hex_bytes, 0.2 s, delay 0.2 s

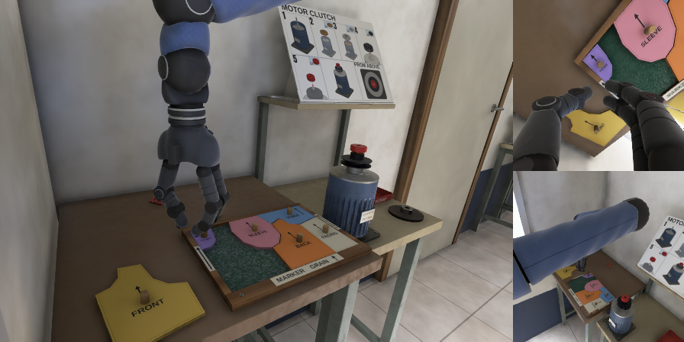R -104 262 465, 3 100 0, 95 -2 -32, 18, tips 0 -21 177, 15 20 178, -15 19 178. Camera 337, 2 32 95, 100 -6 0

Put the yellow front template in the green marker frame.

5FA8A580C8087E8B73E0D800800800800800800800800800
